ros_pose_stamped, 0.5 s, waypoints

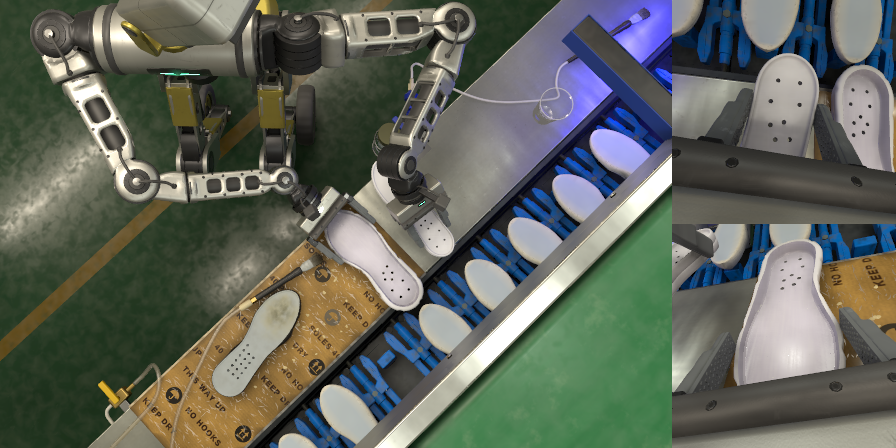R 400 340 28, 56 76 -33, 80 -60 0, 106. L 383 504 84, 55 44 -71, 63 -78 1, 62. Camera 488 305 1274, -10 -1 -100, -3 100 0
right_pose: {position: {x: 0.4002, y: 0.3403, z: 0.0277}, orientation: {x: -0.729, y: -0.365, z: -0.517, w: 0.262}}
right_gripper: {position: 0.1057}
left_pose: {position: {x: 0.3831, y: 0.5039, z: 0.0838}, orientation: {x: -0.870, y: -0.309, z: -0.363, w: 0.125}}
left_gripper: {position: 0.0620}

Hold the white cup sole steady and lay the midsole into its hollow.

right_pose: {position: {x: 0.4002, y: 0.3403, z: 0.0276}, orientation: {x: -0.728, y: -0.365, z: -0.517, w: 0.262}}
right_gripper: {position: 0.1020}
left_pose: {position: {x: 0.4917, y: 0.4571, z: 0.0803}, orientation: {x: -0.855, y: -0.341, z: -0.362, w: 0.142}}
left_gripper: {position: 0.0520}
